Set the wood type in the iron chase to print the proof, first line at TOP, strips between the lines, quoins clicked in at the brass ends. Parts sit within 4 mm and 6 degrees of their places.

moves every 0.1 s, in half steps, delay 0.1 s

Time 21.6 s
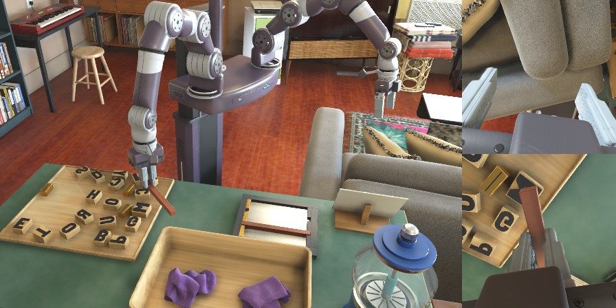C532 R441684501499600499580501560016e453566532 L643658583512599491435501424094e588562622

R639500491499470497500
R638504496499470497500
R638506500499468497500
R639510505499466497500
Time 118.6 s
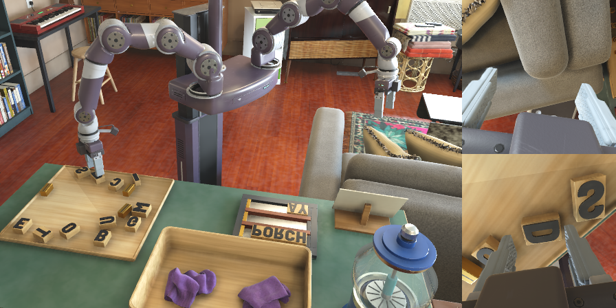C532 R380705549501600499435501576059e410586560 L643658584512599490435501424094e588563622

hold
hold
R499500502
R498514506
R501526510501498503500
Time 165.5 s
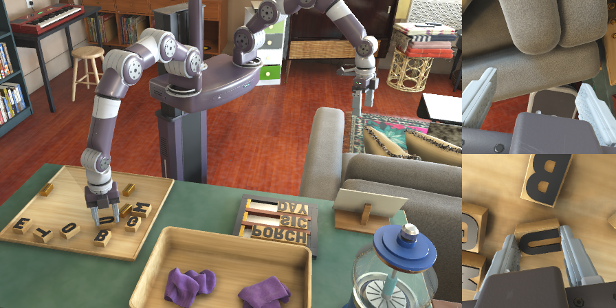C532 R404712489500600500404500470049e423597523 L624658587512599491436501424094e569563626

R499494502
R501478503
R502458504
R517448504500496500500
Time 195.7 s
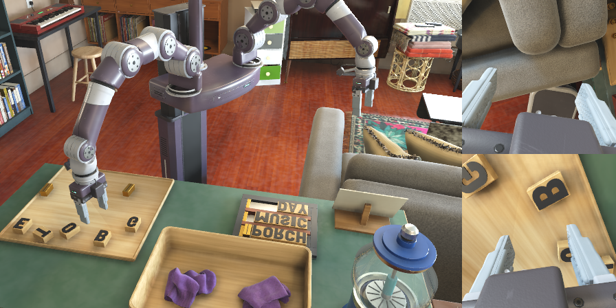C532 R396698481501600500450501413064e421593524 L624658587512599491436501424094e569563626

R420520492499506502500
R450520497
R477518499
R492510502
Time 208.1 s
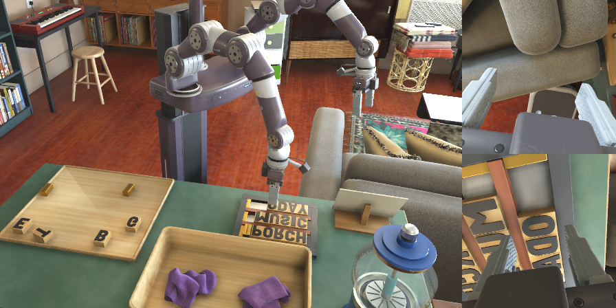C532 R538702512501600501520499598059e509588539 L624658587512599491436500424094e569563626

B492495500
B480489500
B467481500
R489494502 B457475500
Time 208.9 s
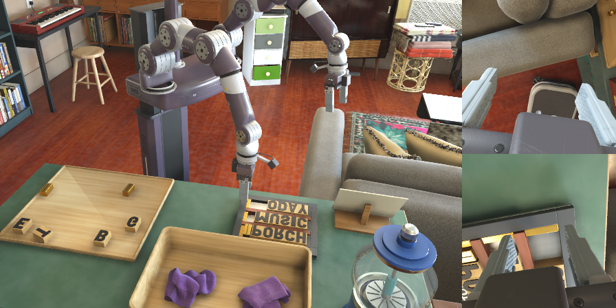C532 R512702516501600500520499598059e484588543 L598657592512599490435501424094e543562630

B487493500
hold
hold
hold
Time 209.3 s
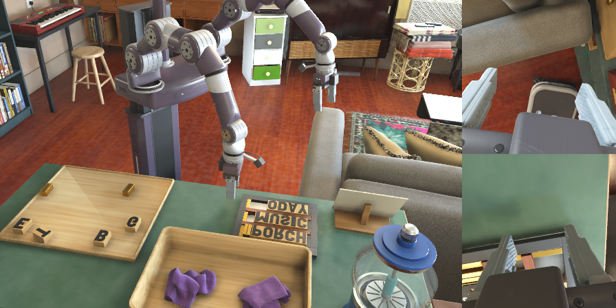C532 R504702518501600501520499598059e476588545 L590658593512599490436501424094e535563631

hold
hold
R478486498500496500505
R459478490500490500500
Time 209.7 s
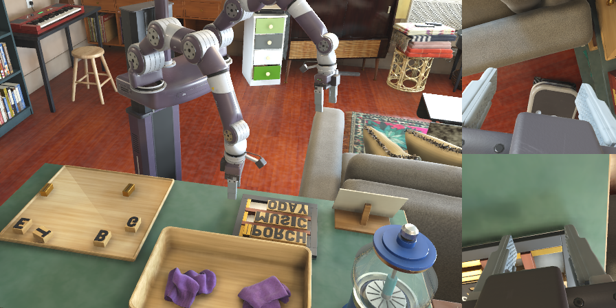C532 R505702518501600500520499598059e476588545 L591658593512599490436501424094e535563632

R426476479500482500500
R396478469500474500500
R378482465500470500500 L497498501
R371486465500470500500
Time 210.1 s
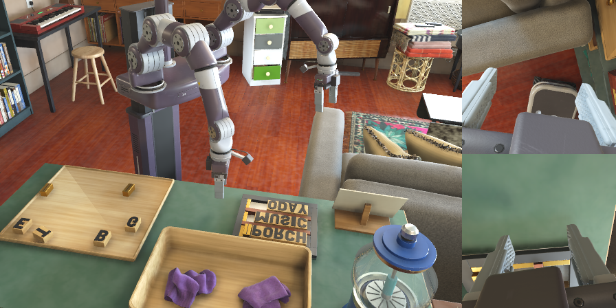C532 R491698513501600500507500600064e467581542 L591658593512599490436500424094e535563631

R371490465499470502500
R372490463499468502500
R370492462501468503500
R370496462501468503500
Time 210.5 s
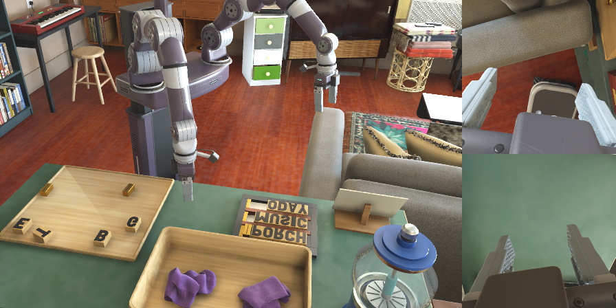C532 R464696506502600500485500599064e450577535 L591658593512599490436500424094e535563631

R369498464499468502500
R369498464499470502500
R369498464499470502500
R371500465498468503500
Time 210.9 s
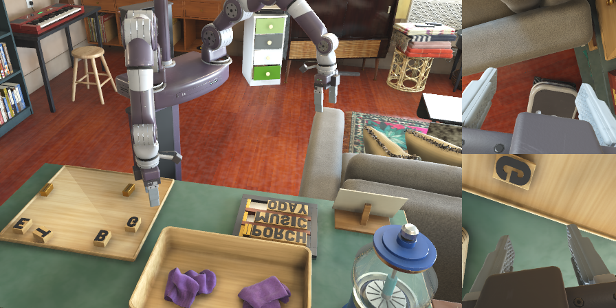C532 R437695497502600501463500593064e432577530 L591658593512599490436500424094e536563631

R372500463498468503500
R370502462499468502500
R370504462499470502500
R372504463499470502500
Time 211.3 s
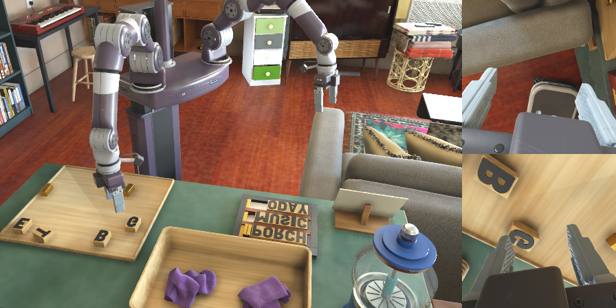C532 R410696490502600500442501582064e415581528 L591658593512599490436500424094e536563631

R371506465498468503500
R371508465498468503500
R375512465499470502500
R384514466499472502500
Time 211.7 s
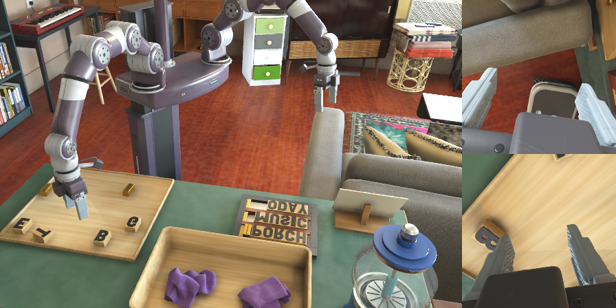C532 R383697482501600500425501566064e399589526 L591658593512599491436501424094e536563631

R401518473498476503500
R423520479498482503500
R453520489499488502500
R477518495
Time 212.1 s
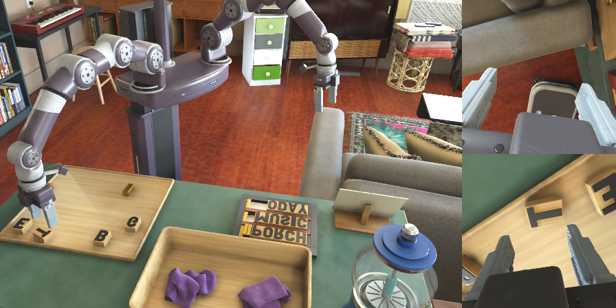C532 R362701476501600500415501552064e388603525 L591658593512599491436501424094e536563631

R491512499
hold
hold
hold
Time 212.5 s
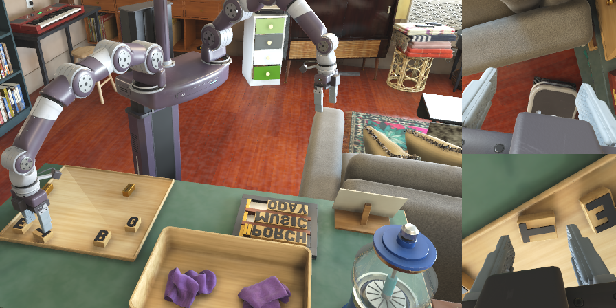C532 R359704475501600500414500550064e387609525 L591658593512599491436501424094e536563631

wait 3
R501496503
hold
hold
R501498503
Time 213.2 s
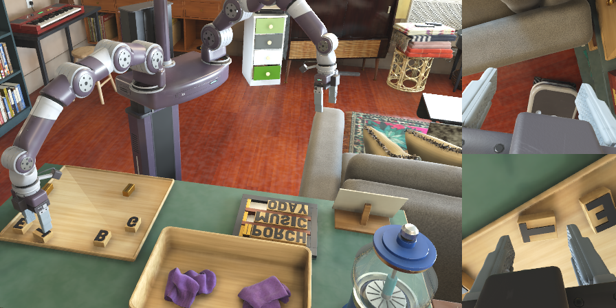C532 R359704475500600500414500550064e387608525 L591658593512599491436501424094e536563631

R501500503500500500496
R502516504499500502500
R505530503
R505534503
R501526503
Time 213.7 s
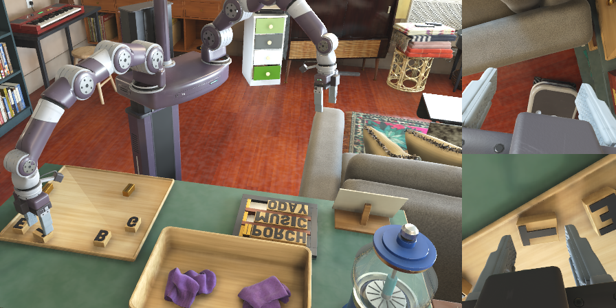C532 R359707475500600500413500550060e387611525 L591658593512599491436501424094e536563631

R499516502
R500506504500502500480
hold
R501498503
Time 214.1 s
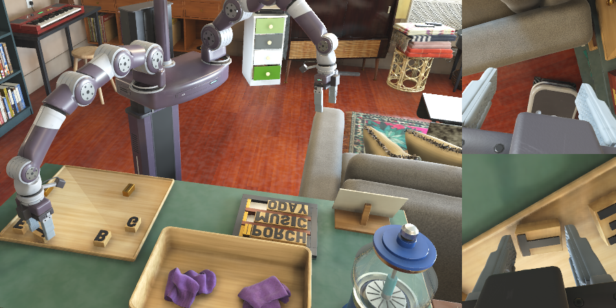C532 R359712475500600500414500551051e387615524 L591658593512599491436501424094e536563631

hold
R499494502
R501476503
R504454505
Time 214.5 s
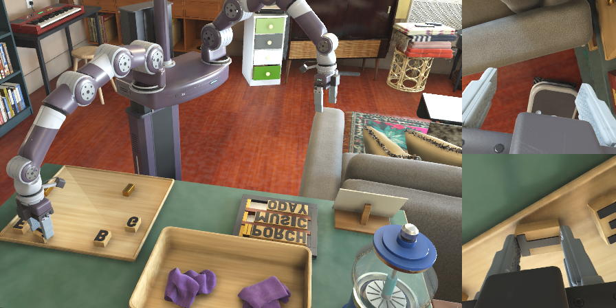C532 R359711475500600500414500551049e387615524 L591658593512599491436501424094e536563631

R525446509500504500500
R551452513500510500500
R588462523501518498500
R615470531501524498500
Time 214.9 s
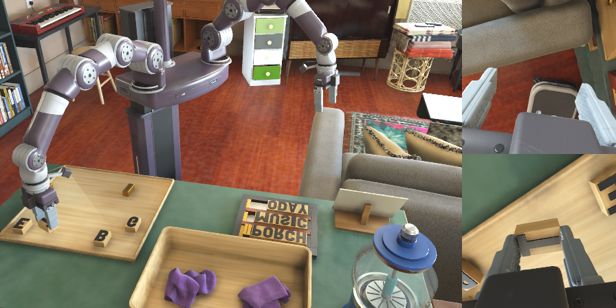C532 R370701477499600499418500557049e393598525 L591658593512599491436501424094e536563631

R631476533503526499500
R634482536504528498500
R634486536502528497500
R634488536501528498500
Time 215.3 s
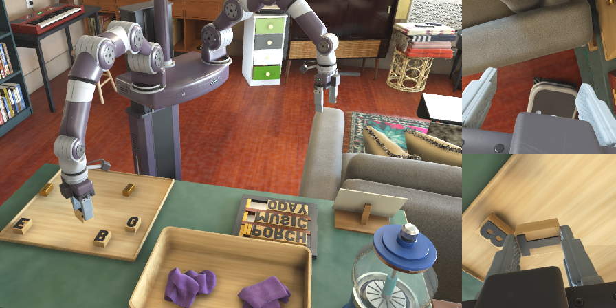C532 R394698483499600501429499570049e404588525 L591658593512599491436501424094e536563631

R636490537503528499500
R637492535504528498500
R635494534502528497500
R635496534501528498500
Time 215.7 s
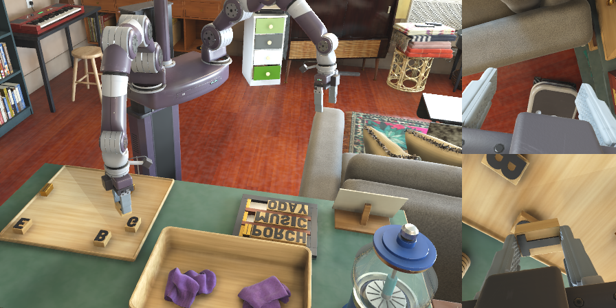C532 R422696490499600502445498583049e422581527 L591658593512599491436501424094e536563631

R635496534501528498500
R637496535501528498500
R637498535501528498500
R637500535501528498500
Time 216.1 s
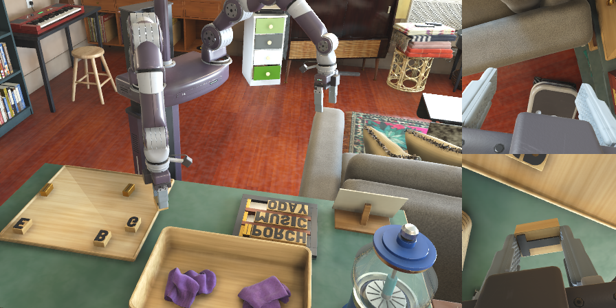C532 R451696496499600502463498593049e440579530 L591658593512599491436501424094e535563631

R635500534501528498500
R635502534501528498500
R635502534501528498500
R635504534501528498500
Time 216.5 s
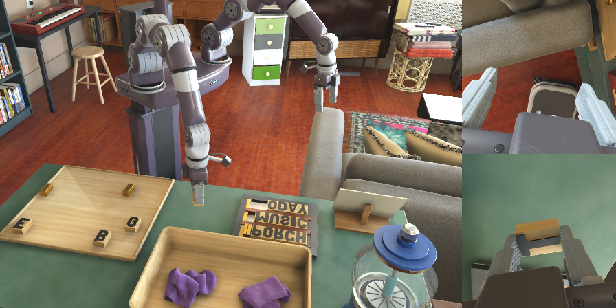C532 R479696503499600503483497598049e457581535 L591658593512599491436501424094e535563631

R635506534501528498500
R637510535501528498500
R632512534501528498500
R624514532501526498500
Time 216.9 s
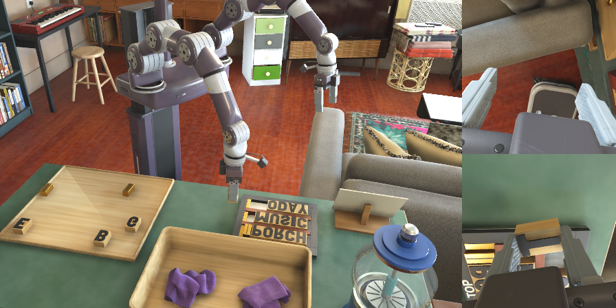C532 R507698510499600504503496600049e473588541 L591658593512599490436501424094e535563631

R606520527501522498500
R581524521501518498500
R549524512
R520524506499504497500
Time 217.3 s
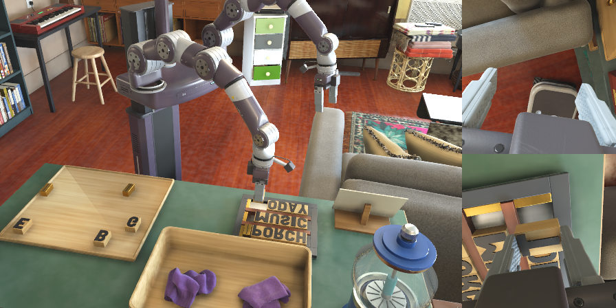C532 R528702515500600505518495598049e485601545 L591658593512599490436500424094e535563631

R503514502
hold
hold
hold
hold
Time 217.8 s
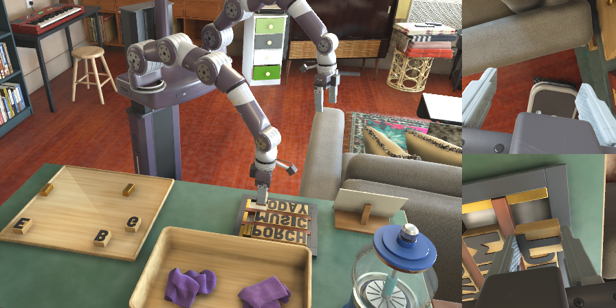C532 R529705515501600505519495598049e486604546 L591658593512599490436500424094e535563631

hold
R498498499
hold
R497498501
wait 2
R497500498501502498500
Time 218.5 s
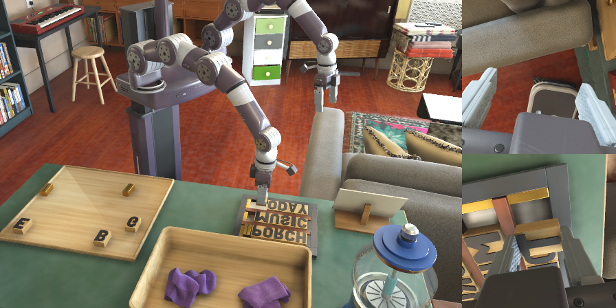C532 R529705515501600505519495598049e486605546 L591658593512599490436500424094e535563631

R497504493
R498510496
R497516501
R498514499498500499500
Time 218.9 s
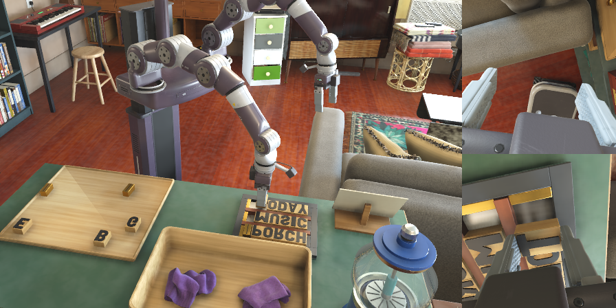C532 R529708514501600506520494598049e486607545 L591658593512599490436500424094e535563631

R498506496
R497510498493500500500
R499516502489500502500
R502514501
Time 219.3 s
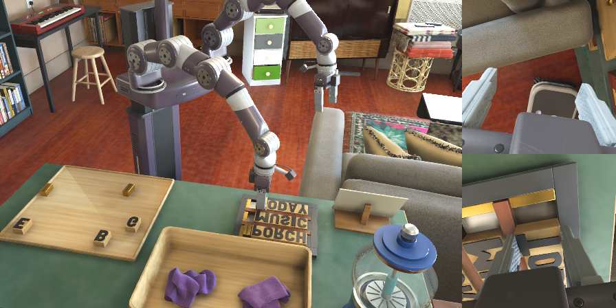C532 R529710513501600502520498598049e486608545 L591658593512599490436500424094e535563631

R504508500
hold
R499500502498500499500
hold
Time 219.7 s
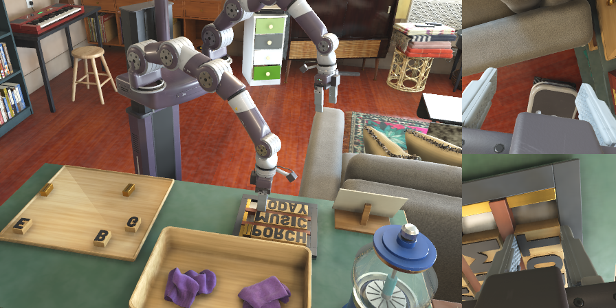C532 R530712513501600500520500598049e487610546 L591658593512599490436500424094e535563631

hold
R497498501502500501510
hold
hold
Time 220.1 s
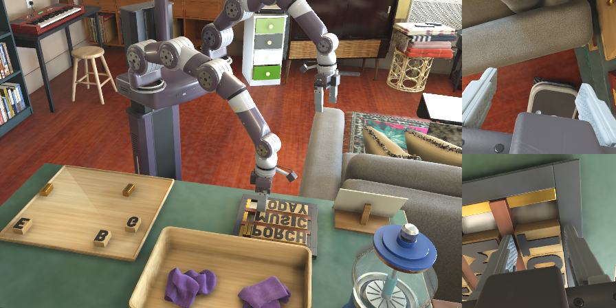C532 R530712513500600500520500598059e487610546 L591658593512599490436500424094e535563631

hold
R499494502
R499476502
R492458502498500499504
R463448505
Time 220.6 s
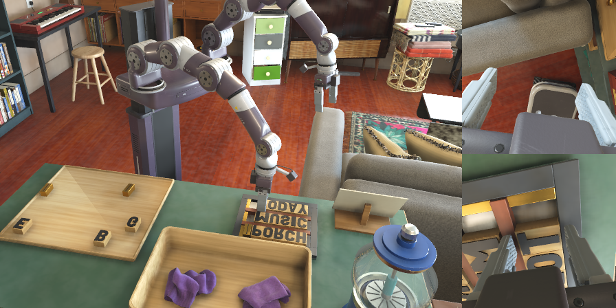C532 R530710513500600500520500598059e487609546 L591658593512599490436500424094e535563631

R430448513500502500500
R397456517
R374468519502502501500
R363478522
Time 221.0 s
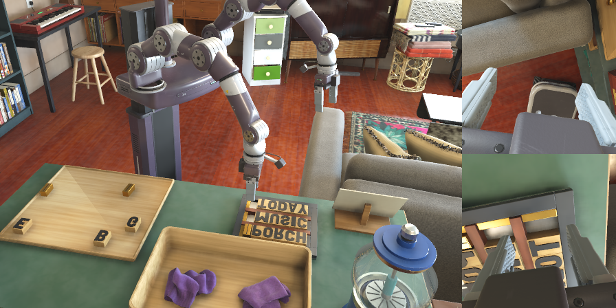C532 R517700515501600499520501598063e480591546 L591658593512599490436500424094e535563631

R360482522502502504500
R360488522502504504500
R360490522
R362494523
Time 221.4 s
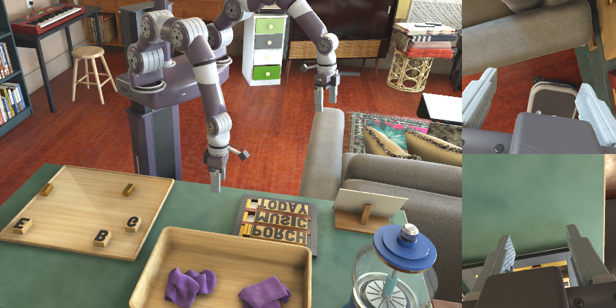C532 R488697520501600500522500598063e466578545 L591658593512599490436500424094e535563631

R362496523501502503500
R360498522
R360500522502502501500
R360502522502504501500
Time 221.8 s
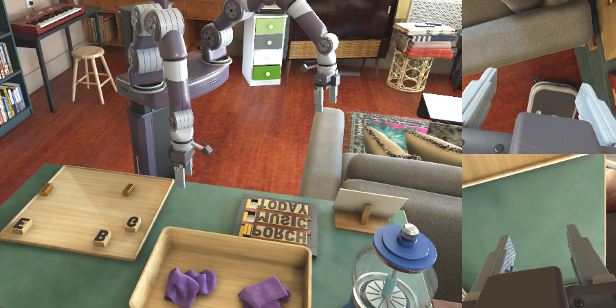C532 R459696524501600500523500597063e450572542 L591658593512599490436500424094e536563631

R362506523
R363510524e399508502 Le501500498
R368514525499502502500e400514512 Le502500497
R384520521e413520513 Le502500497
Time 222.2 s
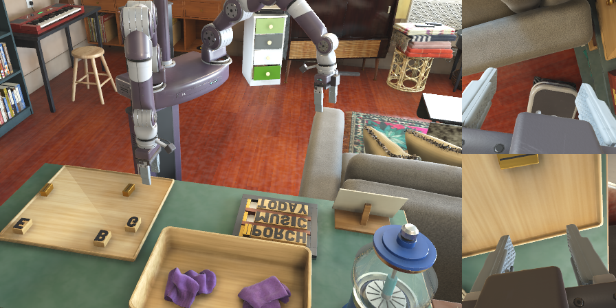C532 R431697528501600501525499597063e429572542 L591658593512599490436500424094e536563631

R408522517501502503500e432524509 Le503500499
R442524513e456524498
R471522508e479522499 Le500500500
R490512501e493514503
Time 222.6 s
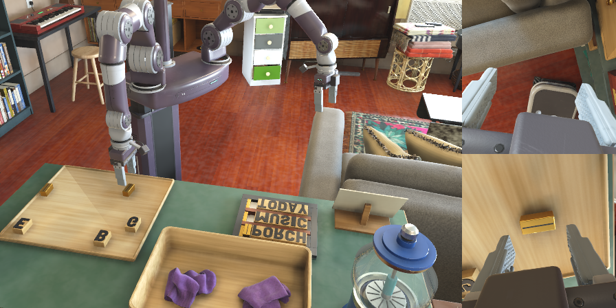C532 R412702532500600501526499596063e414576543 L591658593512599490436500424094e536563631

R496502500e498504503
Re501502503
hold
R499500502500500500496
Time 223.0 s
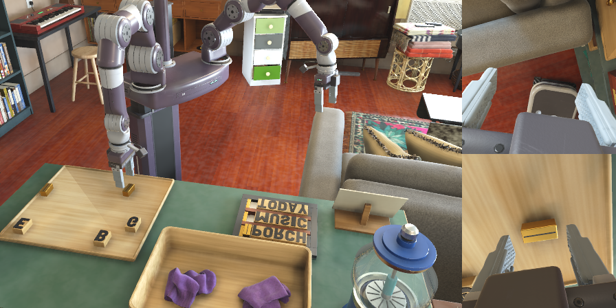C532 R410704532500600501526499596063e413578543 L591658593512599490436501424094e536563631

R503516499498502499500e503518502 Le501500498
R507530500e506532502 Le503500499
R506532499498502499500e506534499 Le501500498
R502526501e500528496
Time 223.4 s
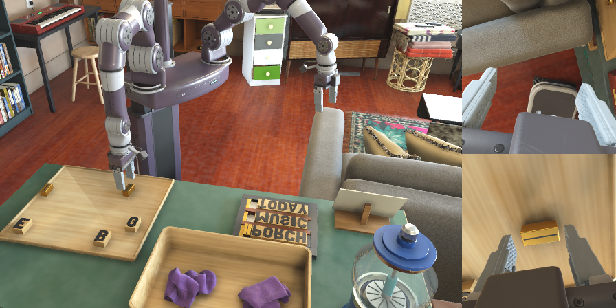C532 R411708532500600500527500596059e414583543 L591658593512599491436501424094e536562631

R499516502e501518503 Le500502500
R499506502500500500480e502510504
Re503502502
hold
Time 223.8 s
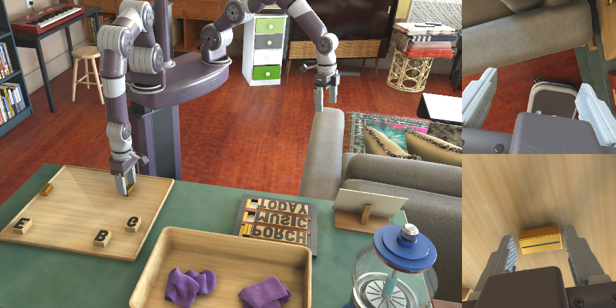C532 R411711531500600500528500596048e414586544 L591658593512599490436501424094e536563631

hold
R499496502
R499478502
R503456502
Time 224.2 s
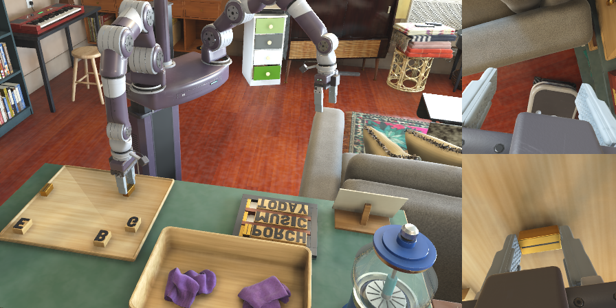C532 R411711531500600500528500596048e414586544 L591658593512599491436501424094e536563631

R521446497
R545446489497500501500
R579454477497498501500
R609466467497496501500
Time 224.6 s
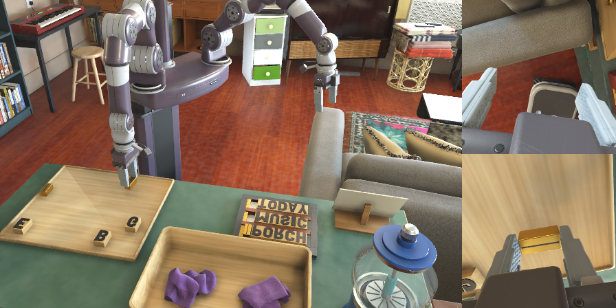C532 R418700530499600499528502596048e422575548 L591658593512599491436501424094e536563631

R625476464498496499500
R630482464497496498500
R630486464
R630490464495498497500
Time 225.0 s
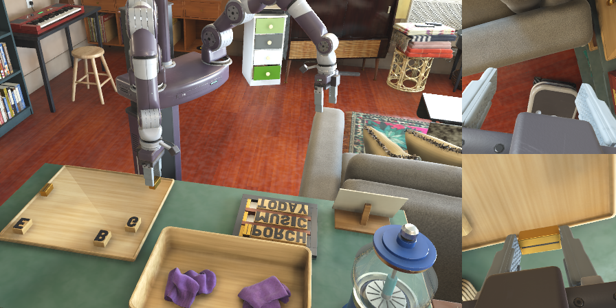C532 R440696522498600497526503597048e436574548 L591658593512599491436501424094e536563631

R631492462495496497500
R630496464497496498500
R631498462497496498500
R629500461
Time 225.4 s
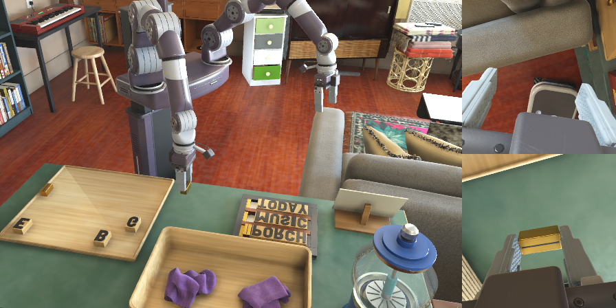C532 R471695513498600495523506597048e455579547 L591658593512599490436501424094e536563631

R628504463497498498500
R628506463494496498500
R628510463494496498500
R620516465494496498500
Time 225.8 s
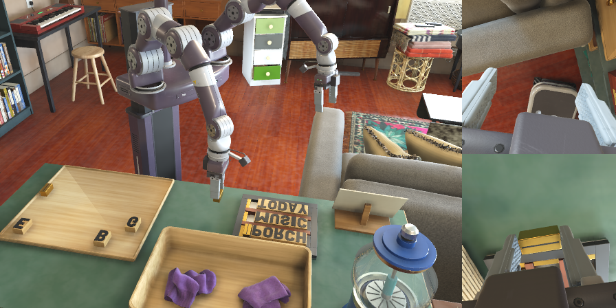C532 R494695506498600492521508597048e466586546 L591658593512599490436501424094e536563631

R601522472
R578526478497498498500
R544528487
R517526496
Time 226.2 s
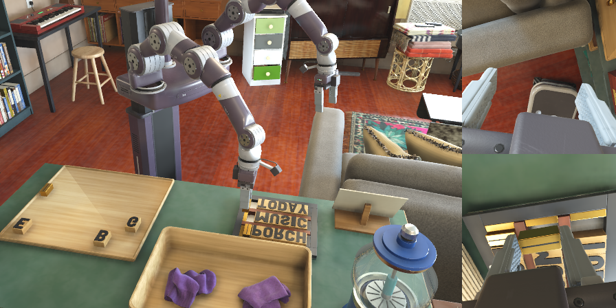C532 R516700499497599490520510598048e477601544 L591658593512599490436501424094e536562631

R502514501
hold
hold
hold
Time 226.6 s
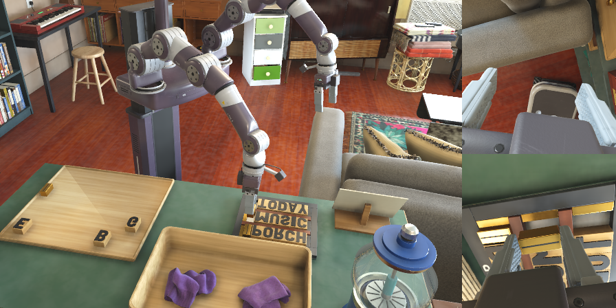C532 R518703499498599490520511598048e478605543 L591658593512599490436500424094e535562631

R497512501
R497522501
R500518504
R503506507
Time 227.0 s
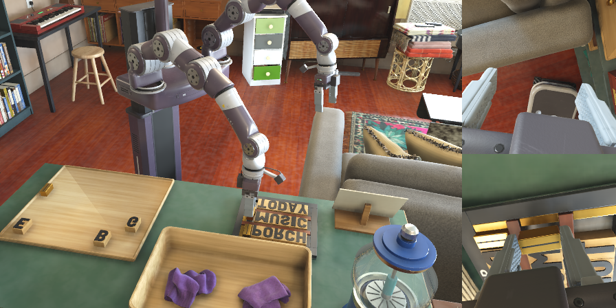C532 R518707499498599490520510598048e479607543 L591658593512599490436500424094e536562631

R501506503511500498500
R498514499521500497500
R497516498517500496500e497530479
R496512500e500512488
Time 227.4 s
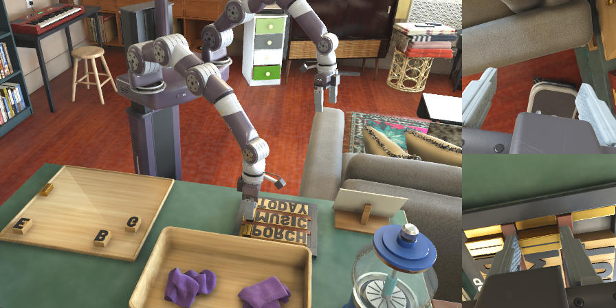C532 R518709499499600499520501598048e478612541 L591658593512599490436500424094e536562631

R496510502e502510494
R499514502e503514495
R498520503e505520496
R498526503e501526498 Le501504498
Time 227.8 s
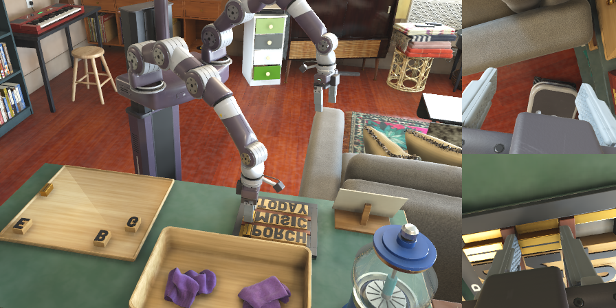C532 R518711498500600499520500598048e478613539 L591658593512599490436500424094e536562631

R499526502
R499522502
R499510502
R498500503
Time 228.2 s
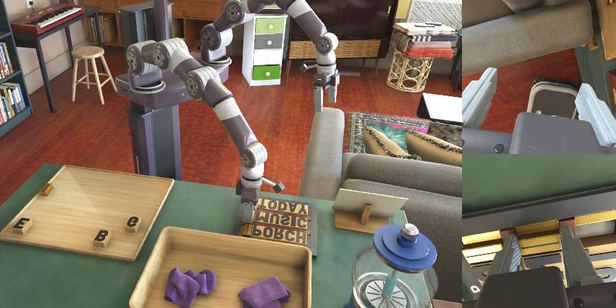C532 R518711498500600499520500598048e479615539 L591658593512599490436500424094e536563631

R498498503
hold
hold
hold
